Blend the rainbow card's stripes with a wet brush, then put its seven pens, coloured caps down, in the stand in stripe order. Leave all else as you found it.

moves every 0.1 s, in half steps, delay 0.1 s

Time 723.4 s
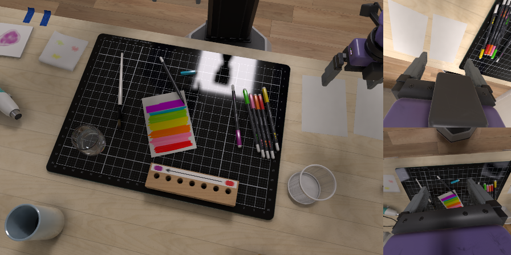C571 R484632379500600500600500494094e436552443 L587650333500600500400500506094e595556407

hold
R500506500 L500506500
R500520500e500518500 L500518500e500518500
R500534500e500536500 L500534500e500536500
R500542500e499546502 L500542500e501546503
R500532500e499536502 L500532500e501536503
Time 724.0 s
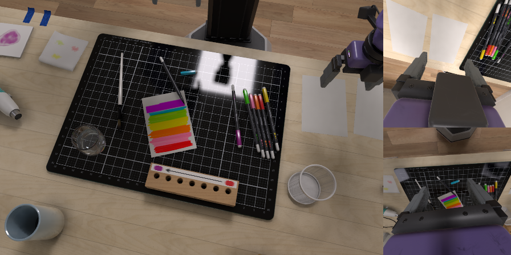C571 R484637379500600500600500494094e436557442 L587654333500600500400500506094e595561407

L500516500
hold
hold
hold
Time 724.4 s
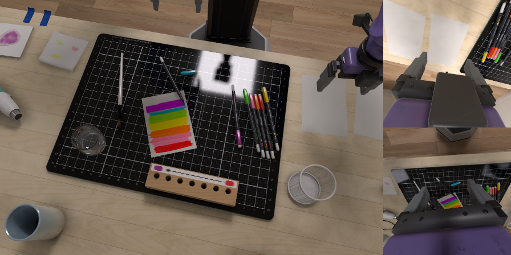C571 R484640379500600500600500494094e436560443 L587657333500600500400500506094e595563407

hold
B502500498
B512500491
B527500479
L497504493 B543499467
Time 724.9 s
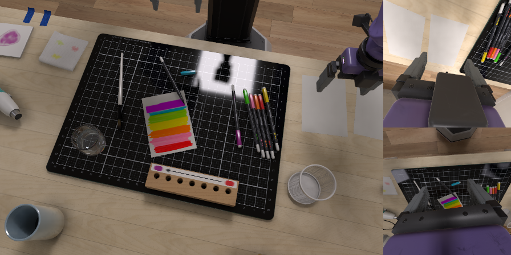C571 R483639378500600499600500493094e435560440 L585657330500600499400500507094e593563401

B552498460
R495504492 B553498459
B546499466
B532499476
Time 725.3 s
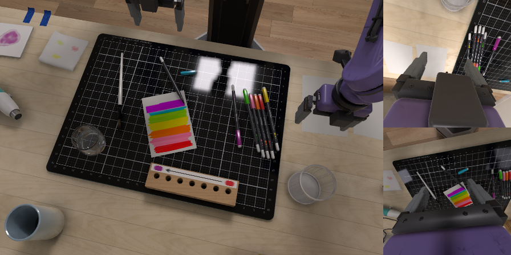C571 R470640362500600500598500482094e430560431 L566658304500600500402500518094e582564375

B515500488
L505496508
R505496508
hold
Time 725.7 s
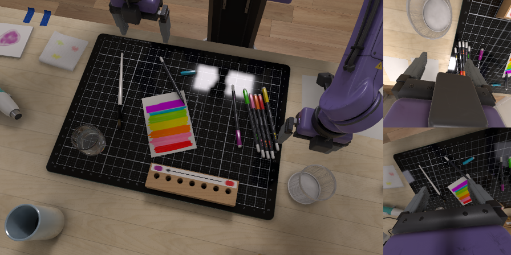C571 R467640359500600500598500479094e429560430 L561658298500600500402500521094e580563370

hold
hold
hold
hold
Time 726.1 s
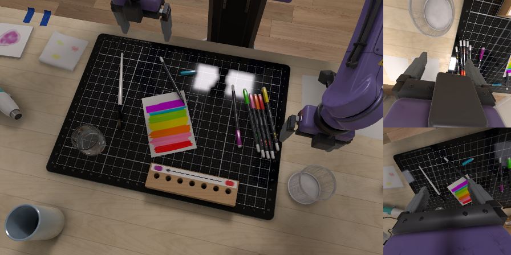C571 R467640359500600500598500479094e429560429 L561658298500600500402500521094e580563370

R491510492493496500500e479514499
R480522480484494502500e455530500
R464538467475490503500e431552500
R455544459466488502490e417568503
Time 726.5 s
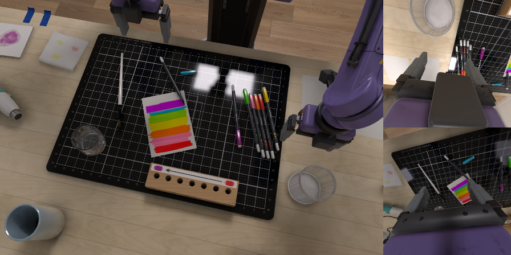C571 R465642357499600494598500482094e422564429 L561658298500600500402500521094e580564370

R449550453461486501500e409586508
R447552449458484502470e408600510
R447554449459484504500e412614515
R445554448457484503475e422620521
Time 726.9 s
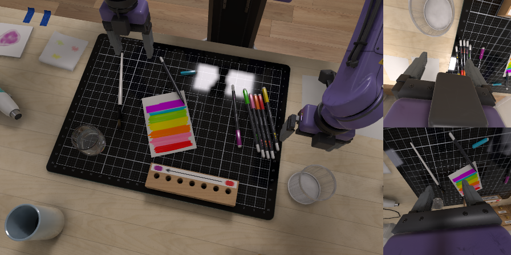C571 R455652347500595469600497493059e406581430 L561658298500600500402500521094e580563370

R446554451457484503500e437620528
R448556452457484503493e451608535
R454560456459486504500e463602535
R462562463462486504500
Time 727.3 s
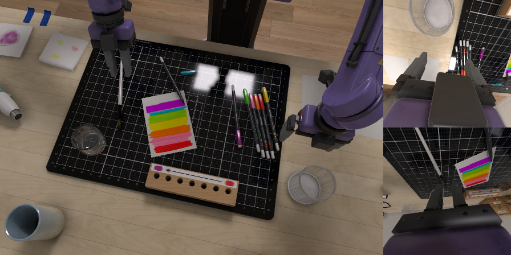C571 R446661339503586449600498502026e396601436 L561658298500600500402500521094e580563370

R473558475472490503500
R483552486
R493534496
R499518497497500501500
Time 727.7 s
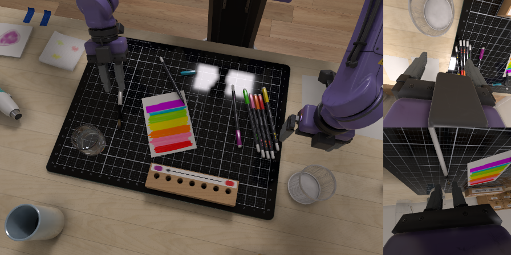C571 R442671335505577436600500508026e394609438 L561658298500600500402500521094e580564370

hold
R500500500
hold
R500500500
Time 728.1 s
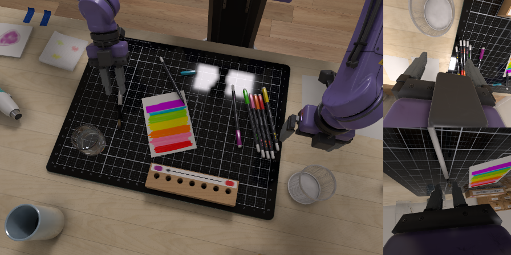C571 R442672335505576436600500508026e394610438 L561658298500600500402500521094e580564370

R500512500
R500522500
R500532500
R500534500
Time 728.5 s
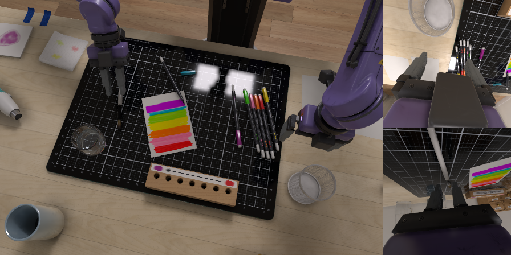C571 R442675335505576436600500508026e394610437 L561658298500600500402500521094e580564370

R500534500
R500528500
R502518501
hold
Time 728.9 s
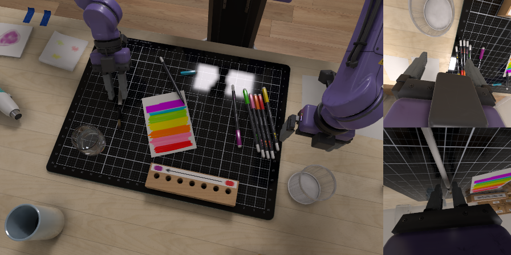C571 R442681335505576436600500508026e395609435 L561658298500600500402500521094e580564370

hold
hold
R500498500501500498474
hold
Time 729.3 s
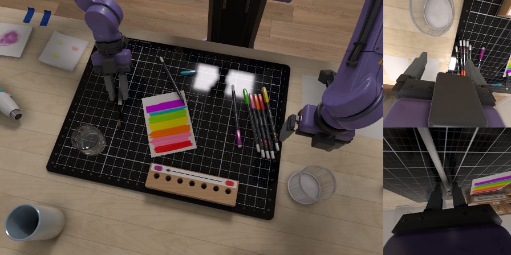C571 R442681335505576436600500508021e395610435 L561658298500600500402500521094e580564370

hold
hold
R500500500
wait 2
R498482499502498501500
R496462500505496503500
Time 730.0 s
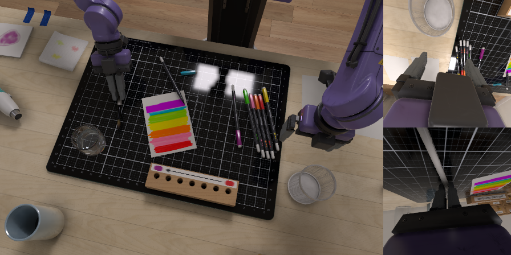C571 R442681335505577436600499508010e395609435 L561658298500600500402500521094e580564370

R492446497513490509500
R488444497520484513500
R484442495528478516500
R484438492531476518500
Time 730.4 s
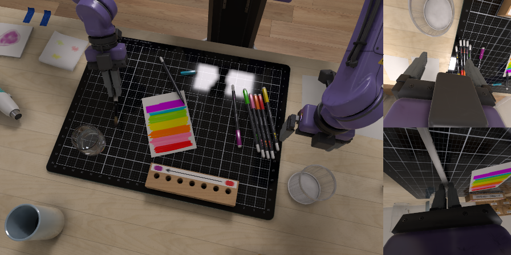C571 R440672334505582443599504515010e396603434 L561658298500600500402500521094e580564370

R485436490533476519500e526434460
R486436489533476519500e530438453
R487436487532476516500e533442452
R488436482532474516500e540440450
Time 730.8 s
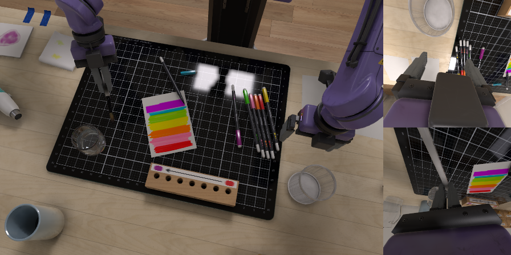C571 R437661333502592461595511531010e401591427 L561658298500600500402500521094e580563370

R487438480531474518500e543446444
R486440477531474518500
R482442472531476518500
R477446469531476518500
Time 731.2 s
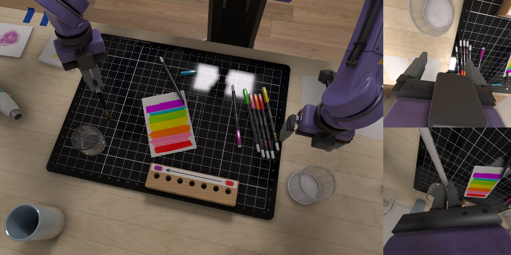C571 R435650329497598480587513548010e409582417 L561658298500600500402500521094e580563370

R473452464531476518500
R473458461531476518500
R472466455531476518500
R473474454531476518500
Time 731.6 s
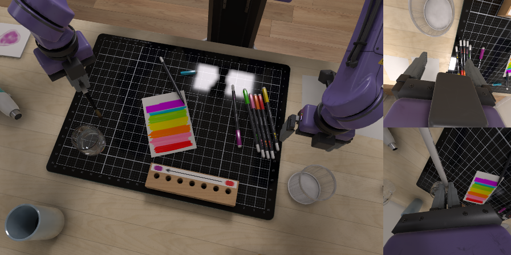C571 R430641322488599499577510563010e420578403 L561658298500600500402500521094e580563370

R472480451530476520500
R474484452530476520500
R474488452529476518500
R476490456525478516500
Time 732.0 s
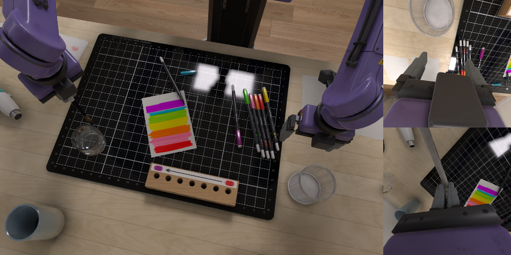C571 R425637314476596516566504575010e434583387 L561658298500600500402500521094e580563370

R472496463518484512500
R469498470509492508500
R475502484
R485500493
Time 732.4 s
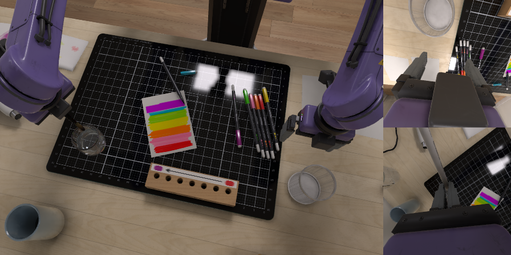C571 R421637307469592523558499581010e442591378 L561658298500600500402500521094e580563370

hold
hold
hold
R501522498 L483502504498508503500
